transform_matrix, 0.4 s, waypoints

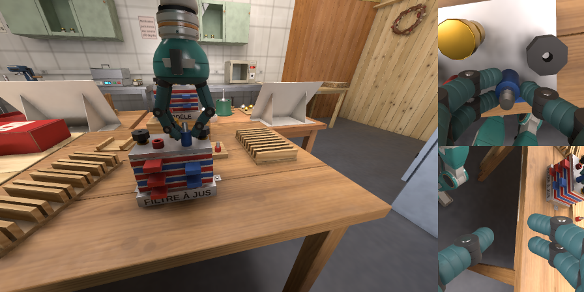R 296 -224 281, -10 73 -68, 55 61 57, 30, tips 0 -24 145, 12 23 147, -12 23 146. L 403 228 155, 0 3 -100, 48 -87 -3, 15, tips 0 16 145, 12 -16 147, -12 -17 147. Base. Head 28 27. Camera 189 43 258, 79 42 -45, 47 -88 0
right matrix: -0.829 0.549 -0.103 0.296 0.314 0.611 0.727 -0.224 0.462 0.570 -0.679 0.281; gripper: 0.030; thumb: 0.000 -0.024 0.145; index: 0.012 0.023 0.147; middle: -0.012 0.023 0.146
left matrix: 0.875 0.485 -0.001 0.403 0.484 -0.874 0.031 0.228 0.014 -0.028 -1.000 0.155; gripper: 0.015; thumb: 0.000 0.016 0.145; index: 0.012 -0.016 0.147; middle: -0.012 -0.017 0.147
base: 0.000 0.000 0.000
head: 0.485 0.465

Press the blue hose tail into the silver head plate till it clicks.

right matrix: -0.829 0.550 -0.103 0.296 0.314 0.611 0.727 -0.223 0.462 0.570 -0.679 0.281
left matrix: 0.877 0.480 -0.002 0.404 0.480 -0.877 0.031 0.228 0.013 -0.028 -1.000 0.175; gripper: 0.026; thumb: 0.000 0.022 0.145; index: 0.012 -0.021 0.147; middle: -0.012 -0.022 0.147
head: 0.483 0.463
